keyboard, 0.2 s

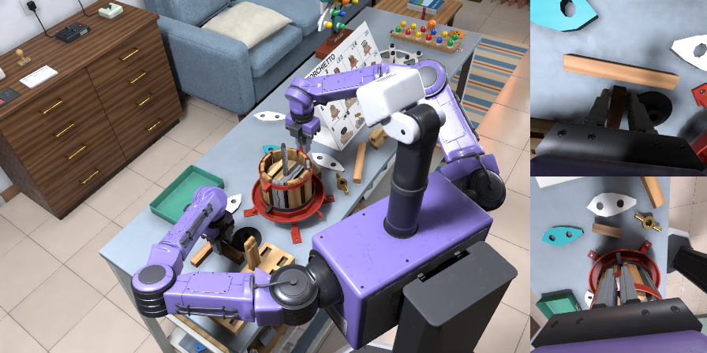R 21 1021 1064, -1 100 0, 80 0 -60, 11. L -243 1169 820, 0 100 0, 60 0 80, 35. Base. Camera 1206, -7 73 68, 100 10 0

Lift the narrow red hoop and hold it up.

R> r4 x11 L> r5
